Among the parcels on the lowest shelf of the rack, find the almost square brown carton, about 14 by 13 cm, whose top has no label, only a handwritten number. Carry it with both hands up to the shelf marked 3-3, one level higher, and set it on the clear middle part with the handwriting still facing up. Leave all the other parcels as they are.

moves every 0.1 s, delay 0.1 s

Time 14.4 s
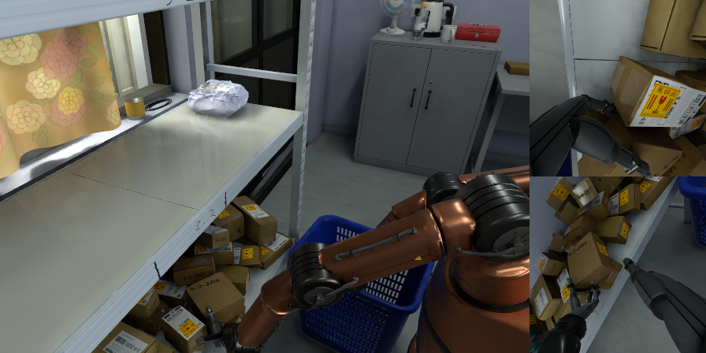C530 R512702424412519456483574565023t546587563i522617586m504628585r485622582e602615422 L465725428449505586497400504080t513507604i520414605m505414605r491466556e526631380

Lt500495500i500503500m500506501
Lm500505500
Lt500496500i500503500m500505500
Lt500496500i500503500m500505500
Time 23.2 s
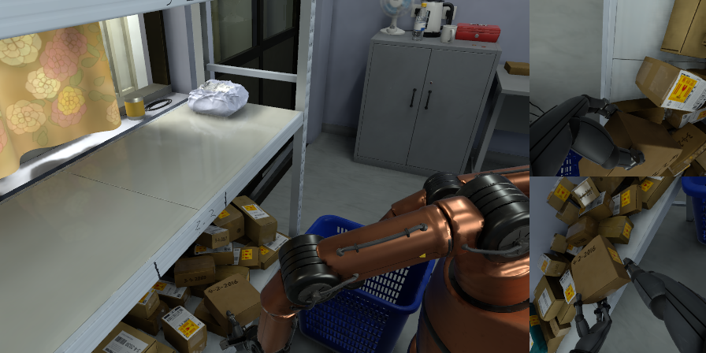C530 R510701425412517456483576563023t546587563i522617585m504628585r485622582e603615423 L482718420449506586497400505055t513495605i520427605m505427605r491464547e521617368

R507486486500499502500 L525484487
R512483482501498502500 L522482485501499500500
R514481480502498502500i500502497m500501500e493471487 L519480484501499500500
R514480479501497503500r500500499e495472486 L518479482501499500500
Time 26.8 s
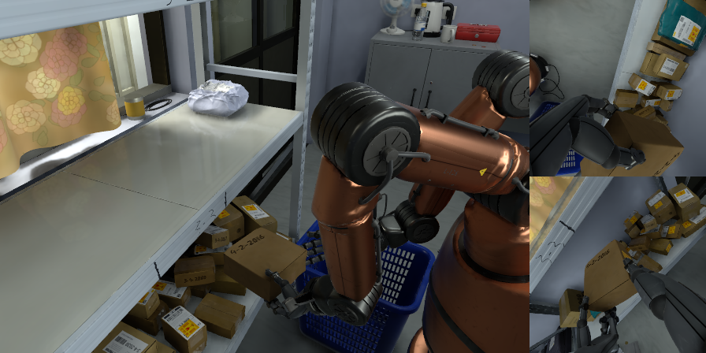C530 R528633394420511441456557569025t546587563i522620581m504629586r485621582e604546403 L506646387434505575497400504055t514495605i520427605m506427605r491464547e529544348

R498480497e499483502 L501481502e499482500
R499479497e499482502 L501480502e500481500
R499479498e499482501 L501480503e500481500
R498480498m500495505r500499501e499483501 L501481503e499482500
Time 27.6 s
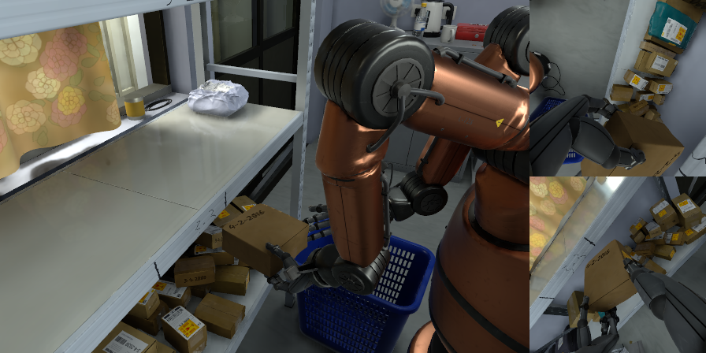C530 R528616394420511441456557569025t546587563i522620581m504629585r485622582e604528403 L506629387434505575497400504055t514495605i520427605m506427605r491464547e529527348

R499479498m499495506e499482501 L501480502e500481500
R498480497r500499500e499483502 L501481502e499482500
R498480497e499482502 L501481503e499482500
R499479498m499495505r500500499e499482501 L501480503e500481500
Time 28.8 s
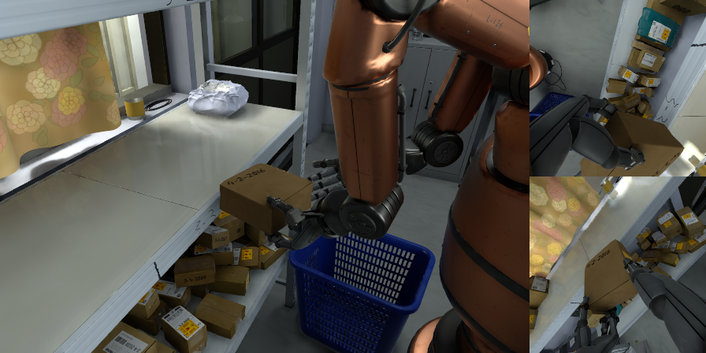C530 R528589394420511441456557569025t546587563i522621581m503630585r485622581e604502403 L506602387434505575497400504055t514495605i520427605m505427605r491464547e529500348

R499484497m501494506e497487501 L501486502e497487499
R498489497e497491501 L501490502e497492499
R498494498r500501499 Le498496499
Rm500493507r500499500 L501499502
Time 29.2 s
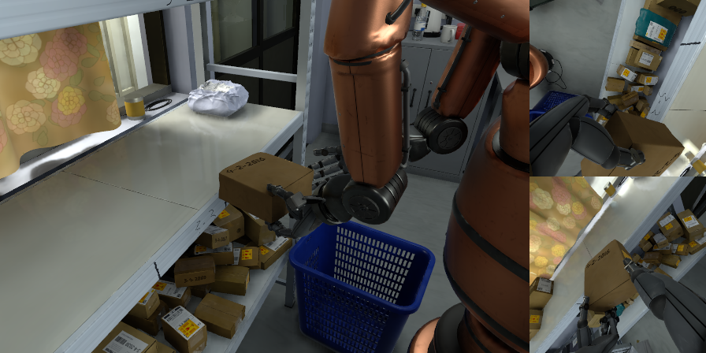C530 R528584394420511441456557569025t546587563i522621581m504629585r485622582e603495403 L506597387434505575497400504055t514495605i520427605m505427605r491464547e528494347

Rr500500499
Rr500499500
hold
Rr500500501
R496498498 L498499504501500500500
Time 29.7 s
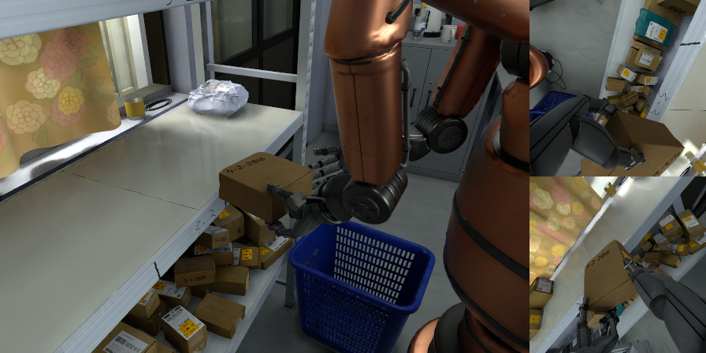C530 R528584394420511441456557569025t546587563i522621581m503629586r485622581e603495403 L506597387434505575497400504055t514495605i520427605m505427605r491464547e528494347

R490497502499498501500 L493498506501499500500
R482497506499496501500 L486498509501498500500
R476497509500495501500r500500499 L479497513501498500500
R471497512500494501500m501494507r500499500 L474497515502497500500
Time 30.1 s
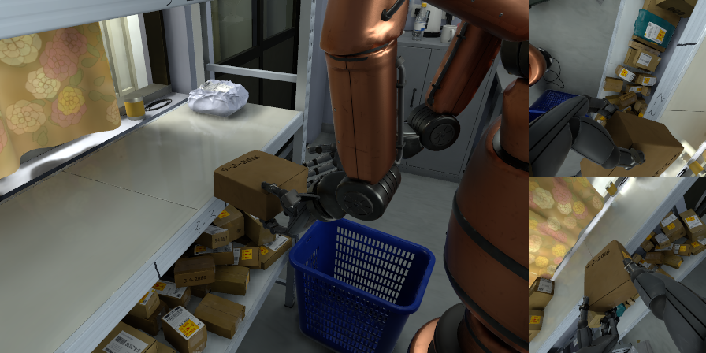C530 R524583396421510439455558568025t546587563i522621581m503629585r485622582e603496406 L502596388432505573497400504055t514495605i520427605m505427605r491464547e528493349

R468498514500493502500m501494507r500501499e496516521 L473499515502495500500
R467500516500491502500r500500501e495523524 L473501517502492500500
R467502517500489501500m500494507 L474503517502491500500
R469504518501489501500m500493508r500500499 L475504517502491500500
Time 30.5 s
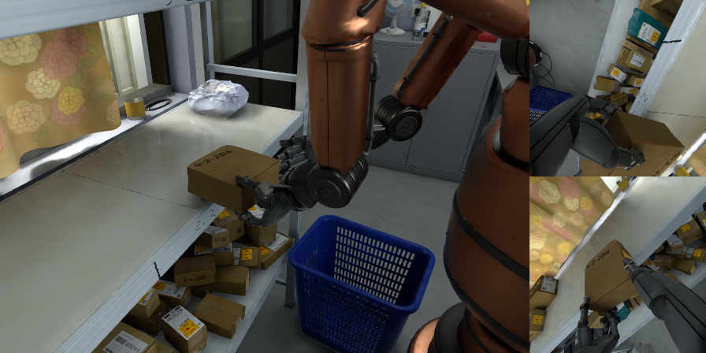C530 R511583402427510433448556565025t546587563i522621581m504630584r485623580e601502414 L490596393426504567497400502055t514495605i520427605m506427605r491464547e526493354

R471504517501489501500r500499501 L477505517503491500500
R475505514501491501500m499491509 L480506515502492501500
R482506510500494501500m499490509 L486507512502495501500
R489508505500496501500 L492508509502498500500
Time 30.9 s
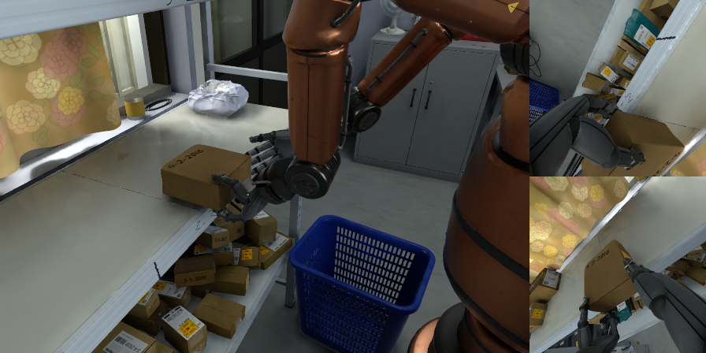C530 R500585410437512423440555558025t546587563i522621581m504629586r485622582e601516427 L480599398417502556497400500055t514495605i520427605m506427605r491464547e523497360

R495508500m499494505r500500499 L496508506
R498508497499498501500 L498508505501500500500
R498508497m500494506r500501498 L499508505
R499506498m500493507 L500507504e498508498
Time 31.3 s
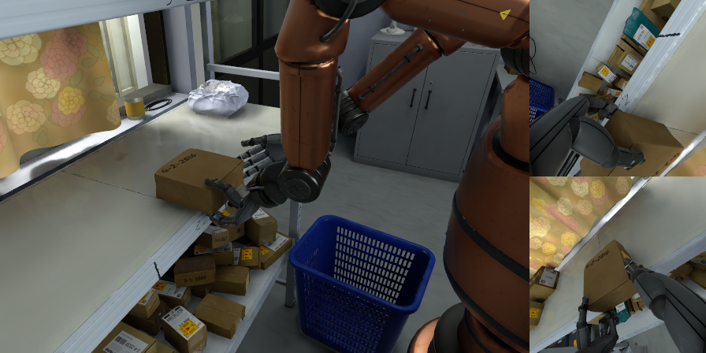C530 R497589412439512422438554557024t546587563i522621581m504628586r485621583e601524428 L477602399416502554497400499055t514495605i520427605m506427605r491464547e521501361

Rr500501497 Le499505498
R500500496m500494506r500501497
Rr500501496 L501499504
Rr500502495
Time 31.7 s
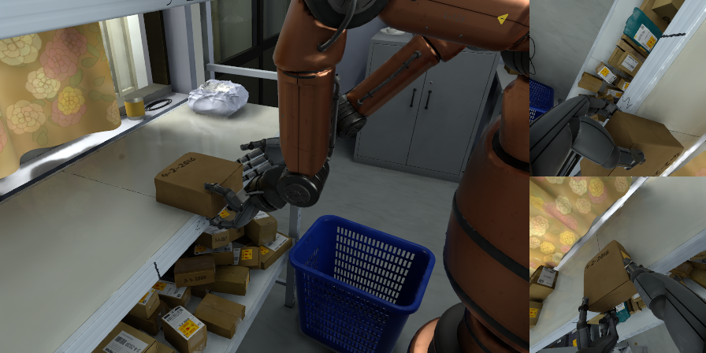C530 R496591413439512422438554557024t546587563i522621581m504627587r485621583e601526428 L477604399416502554497400499055t514495605i520427605m506427605r491464547e521503361

Rr500503494
R500501497m500494506r500500501 L500501504
Rr500500501
R500501497m499494506r500499503 L501502504
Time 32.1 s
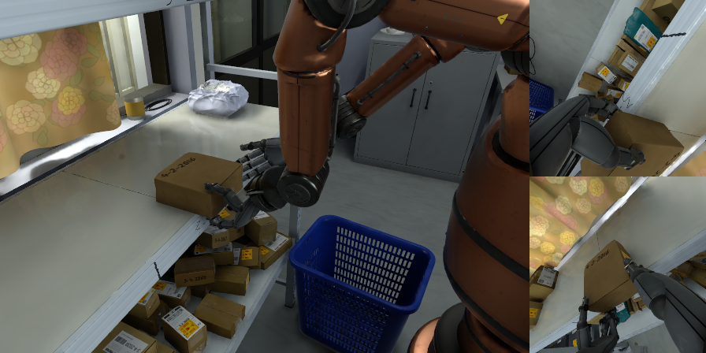C530 R496591413439512422438554557025t546587563i522621581m504628586r485624578e601526428 L477604399416502554497400500055t514495605i520427605m506427605r491464547e521504361

R500499500500500500500r500499502 L500499500501500500500
hold
Rm500495506r500499501
hold
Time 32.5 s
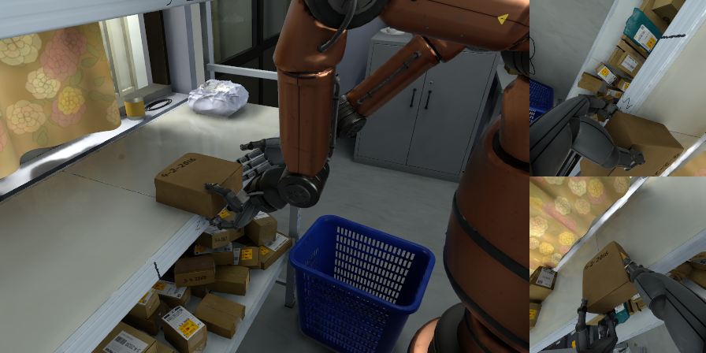C530 R496591413438513422439554557024t546587563i522621581m503626588r485622582e601526428 L477604399416502554497400499055t513495605i520428605m505427605r491464547e521504361

Rm501497504
Rm501497503
hold
R501501499 L501501502
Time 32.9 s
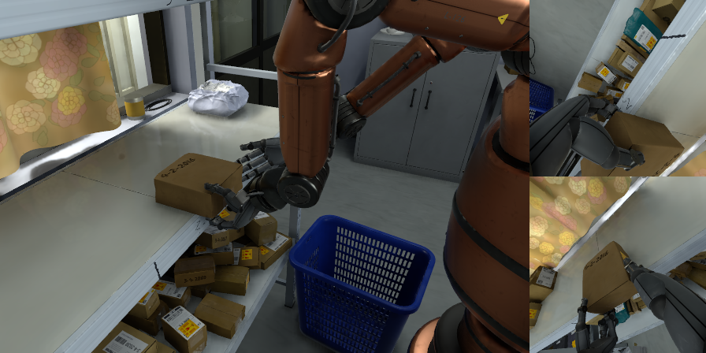C530 R496591413438512422439554557024t546587563i522621581m503627588r485622582e601526428 L477604399416502554497400499055t513495605i520428605m505427605r491464547e521504361

R501502499m500498503 L501502502
R500503499m500498502 L500502502
Rm500498502 L500502502
R500501499m500499501
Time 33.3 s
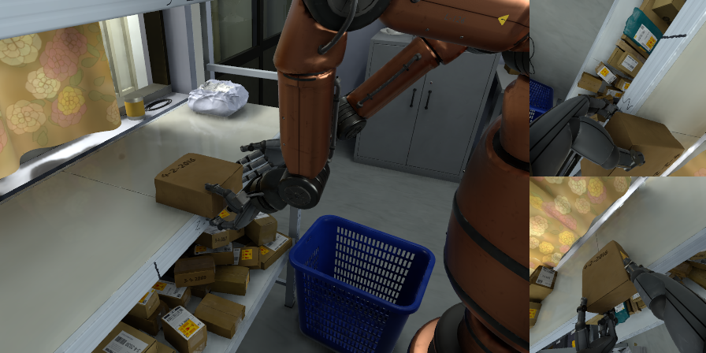C530 R496592413438512422438554557024t546587563i522621581m505627588r485622582e601527428 L477605399416501554498400499055t513496605i520428605m505428605r491464547e521504361

Rm499498502 L500502502
Rm499499501 Lt502473496i499511499
hold
Rm498499501 L500499500
Rm498499501
Rm498499500
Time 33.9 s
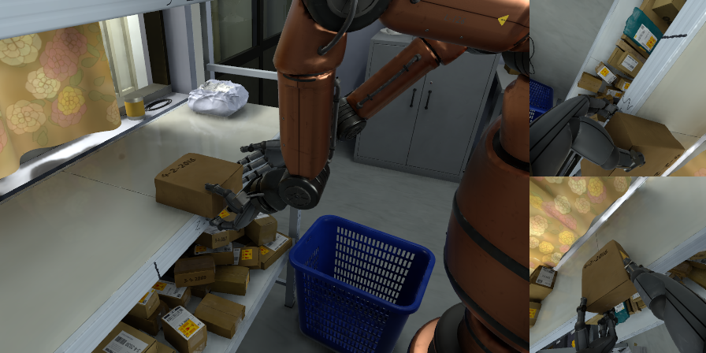C530 R496592413439512422438554557024t546587563i522621581m504628587r485622582e601527428 L477605399416501554498400499055t513496604i520428605m505428605r491464547e521504360

Rm499500500
Rm499500500 L500499500
Rm499499501
Rm499499501
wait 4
Rm500500501 Lt503474497i499512500
L500500500500500500500t503478498i499511500m499511499
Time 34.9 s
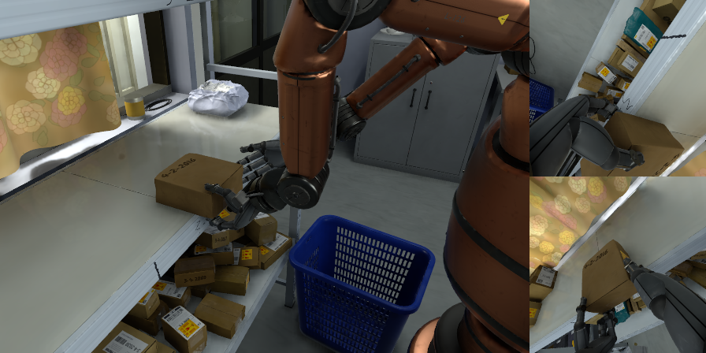C530 R496592413439512422438554557025t546587563i522621581m503628586r485622582e601528428 L477605399416502554497400499055t512495604i520428605m505427605r491464547e521504360

Lt501491500i499504500m500505500
Rm501500500 Lt500501500i500499500m500499500
Lt500503500i500497500m500497500
L501499500t500504500i500495500m500495500
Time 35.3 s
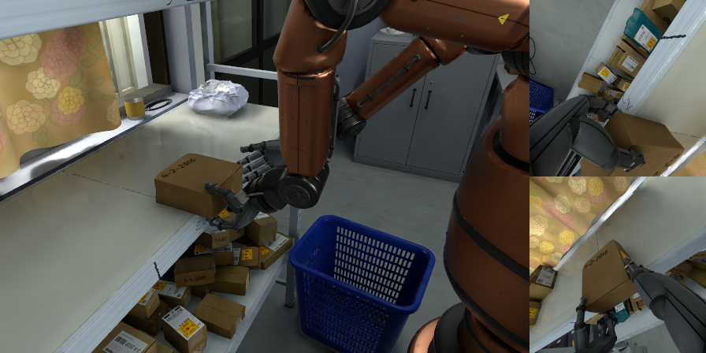C530 R496592413439512422438554557025t546587563i522621581m503629586r485622582e601528428 L477605399416502554497400499057t512497604i520427605m505427606r491464547e521504361

Lt500510500i500489500m500488500r500501503
Rm500500499 Lt500508500m500491500r500501504
Lt500504500i500495500r500501504
Rm500501498 L500500500r500501504
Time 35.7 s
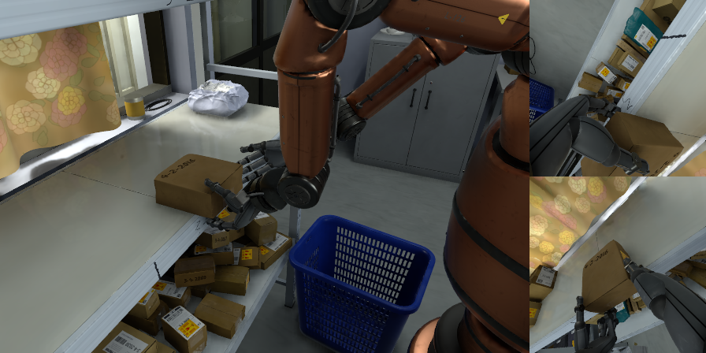C530 R496592413439512422438554557025t546587563i522621581m504629586r485622582e601528428 L477604399416502554497400499077t512506604i520416606m505417606r491465549e521504360

Rm500501498 Lr500501504
Rm500501497
Rm500501497 Lr500501502
Rm500502496
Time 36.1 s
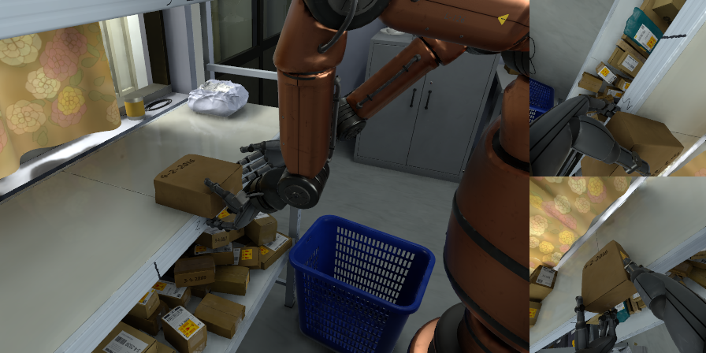C530 R496592413439512422438554557024t546587563i522621581m504628588r485622582e601528428 L477605399416502554497400499078t512506605i520416606m505416606r491466555e521504360

Rm500502496
R504499504m500502495 L506501498
R508498509m500503494 L513502496
R514496515m500503496 L519498495
R520495517m500500501 L524494496499501500500
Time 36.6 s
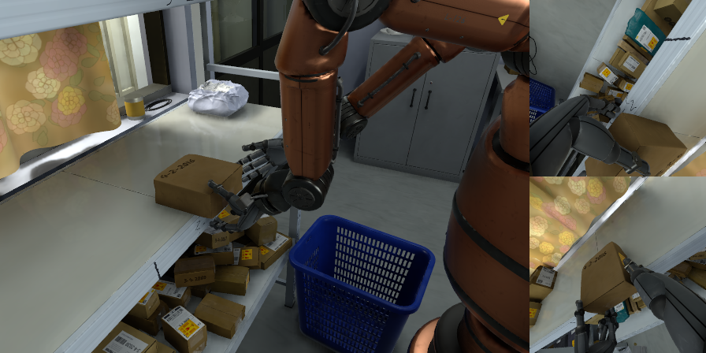C530 R498592414439512422438554557025t546587563i522621581m504629585r485622582e601526429 L479605398416502554497400499078t512506605i520416606m505416606r491467555e521504360

R526493515 L521487502499502500500
R530492511 L516481510499503500500
R532491508e508470511 L511480515499504500500
R533491505e508472508 L508483517499504499500
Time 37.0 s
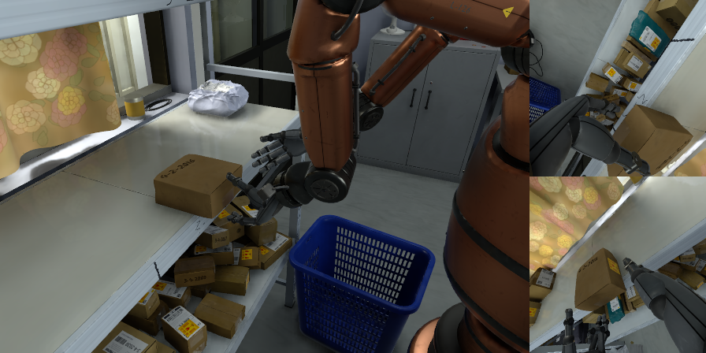C530 R508589421438512422438554557025t546587563i522621581m504629585r485622582e604515437 L488600399417503556497400500078t512506605i520416606m505416606r491467555e522499361

R530492501e507477506 L505488516499504499500
R527494499 L502492514499503500500
R522495498 L495495512499502500500
R518496498 L490498511499502499500
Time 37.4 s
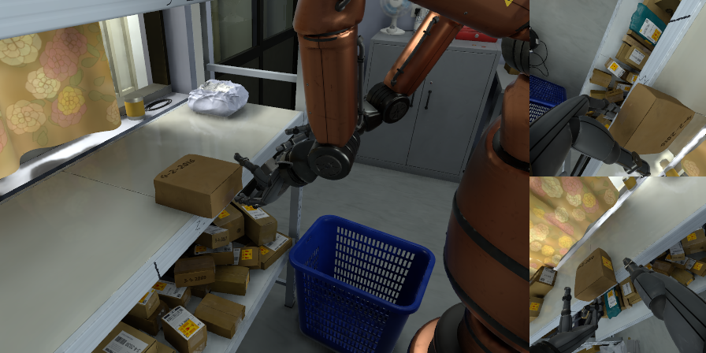C530 R521586422438512422438554557025t546587563i522621581m504629585r485622582e608504439 L490594406421504561496400502078t512506605i520416606m505416606r491467555e524493364

R515497497 L486499509
R513497497 L485499509
R512498497 L484499508
R510498498 L483499508
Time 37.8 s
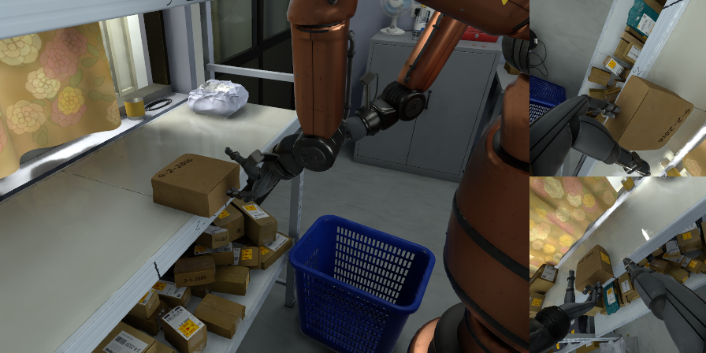C530 R528584421439512422438554557025t546587563i522621581m504629585r485622582e609500440 L485594410422506562496400503078t512506605i520416606m505416606r491467555e524492367

R510498498 L483499508
R510498497 L483499508e498505500
R510498497 L484500507e498504500
R510498497 L484500507i500501500
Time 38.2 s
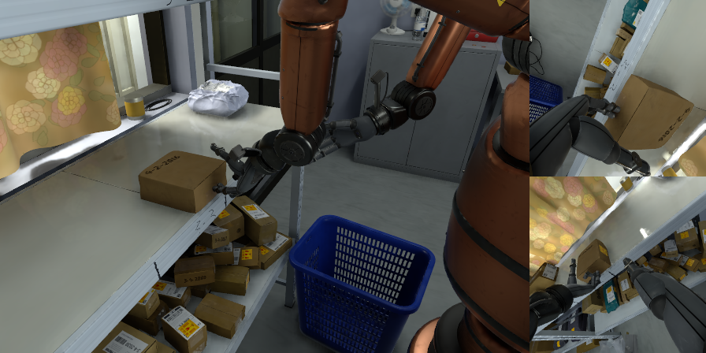C530 R533583420439512422438554557025t546587563i522621581m504629585r485622582e610497441 L478594414422506562496400503078t512506605i520415605m505416606r491467555e523493368

R510498497e501495497 L484499508
R510498498 L484499508
R509499497 L485499506
R508498498 L487499506
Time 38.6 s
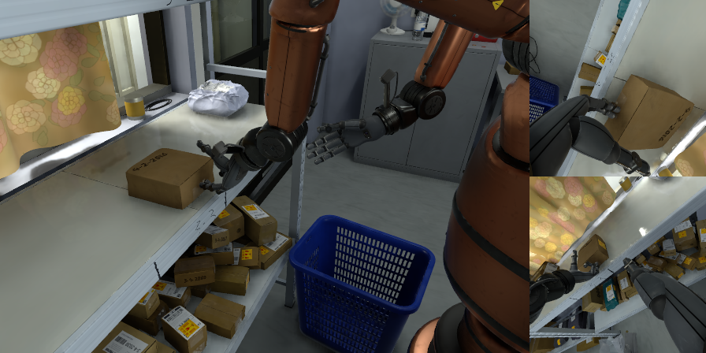C530 R537583419439512422438554557025t546587563i522621581m504629585r485622582e611495440 L470594417422506562496400503078t512506605i520416605m505416606r491467555e523495370

R505498498 L492500504
L497500502i500501500
R501500499
hold
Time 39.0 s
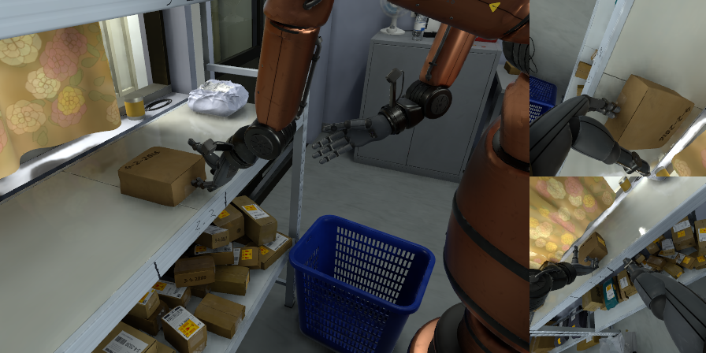C530 R540582418439512422438554557025t546587563i522621581m504629585r485622582e612494440 L467594419422506562495400503078t512506605i520416605m505416606r491467555e522496371

hold
R500500500 L505499496
L510499493
L517498488
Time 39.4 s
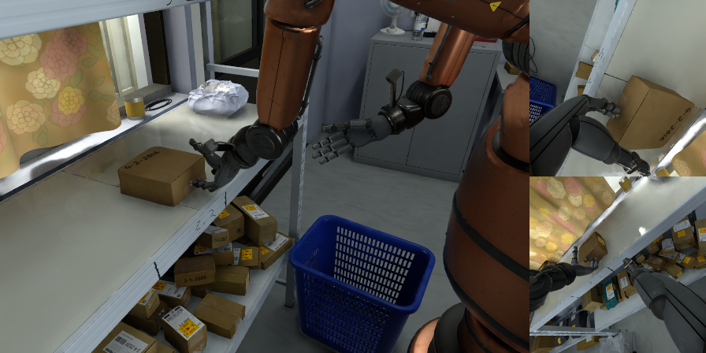C530 R540582418439512422438554557025t546587563i522621581m504629585r485622582e612494440 L468594418422506562496400503077t512506605i520416605m505416606r491467555e522495371

L522498484i500499500
L526498479500501500500
L529498473500502500500e505493480
L529498470500503500500e506494476
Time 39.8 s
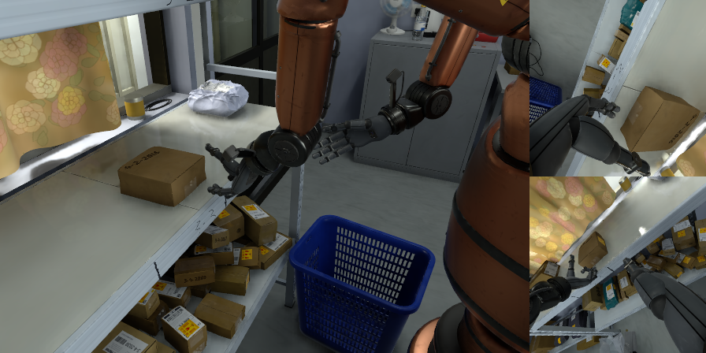C530 R540582418439512422438554557025t546587563i522621581m504629585r485622582e612494440 L478593410422506563495400504078t512506605i520415605m505416606r491467555e524492367

L527499469500504501500
L524499472
L520499476500502500500
L515499483500502500500
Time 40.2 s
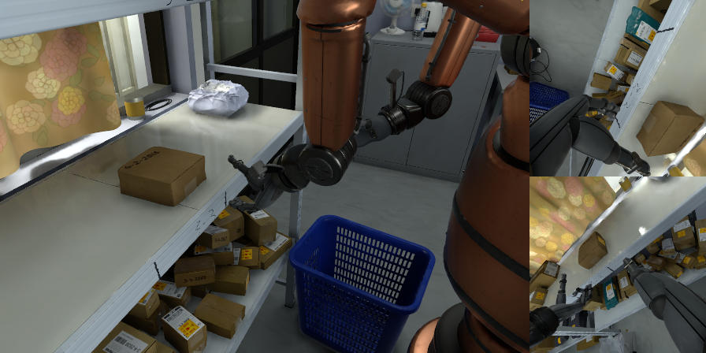C530 R540582418439512422438554557025t546587563i522621581m504629585r485622582e612494440 L489592398425505566496400504078t512506605i520415605m505416606r491467555e526490358

L510500488500502500500
L506500493
L502500497
hold
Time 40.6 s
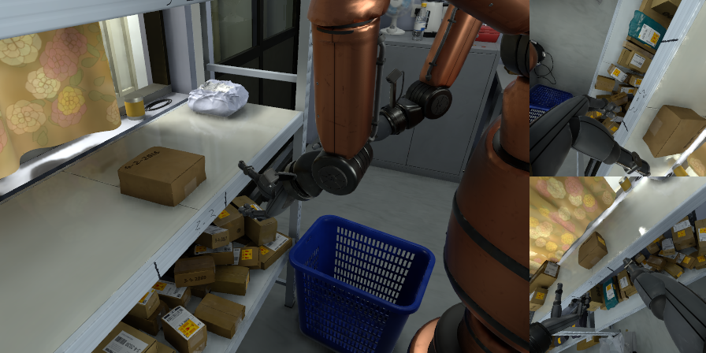C530 R540582418439512422438554557025t546587563i522621581m504629585r485622582e612494440 L493592393426505567496400504078t512506605i520415605m505416606r491467555e528489354

hold
hold
hold
hold
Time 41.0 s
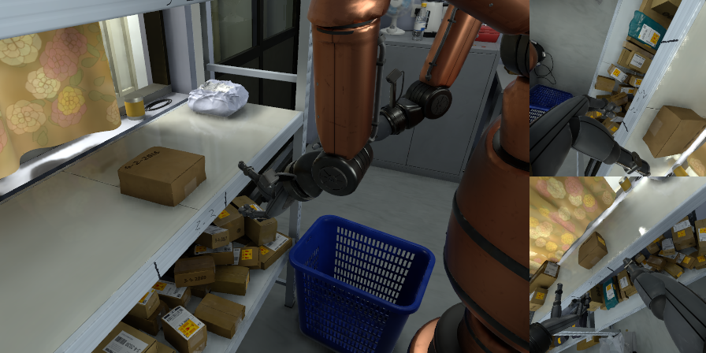C530 R540582418439512422438554557025t546587563i522621581m504629585r485622582e612494440 L493592393426505567496400504078t512506605i520415605m505416606r491467555e528489354

hold
hold
hold
